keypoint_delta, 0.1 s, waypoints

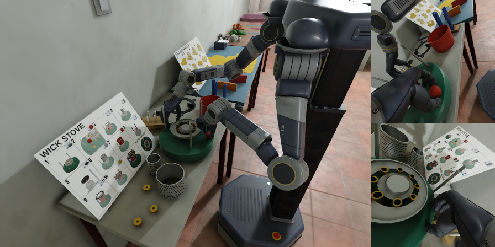R -93 631 874, -1 100 -1, -80 -2 -60, 40, tips 15 19 124, 21 74 125, 4 75 125, -12 75 122, -28 77 109. L 82 615 748, 0 100 0, 30 0 -95, 35, tips 15 -22 124, 24 -72 126, 6 -72 126, -10 -40 65, -22 -39 59. Base. Camera 700, -3 59 80, 100 4 0

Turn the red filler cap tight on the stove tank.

R501506501503501503496500497t500499501i500500499m500500500r500500500l500501499 L498501500506499496495499501t500500500i500500500m500500500r500500500l500500501 B500499500
